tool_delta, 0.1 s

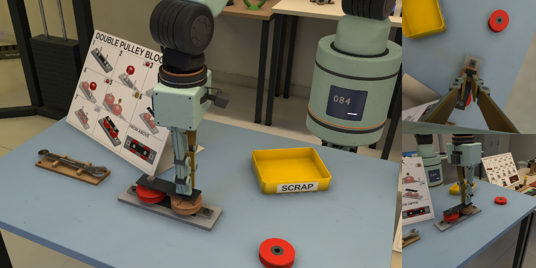R -32 545 709, 0 100 0, -27 0 -96, 16. Camera 635, 0 52 86, 100 0 0

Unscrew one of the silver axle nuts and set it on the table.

R500500500500500460494
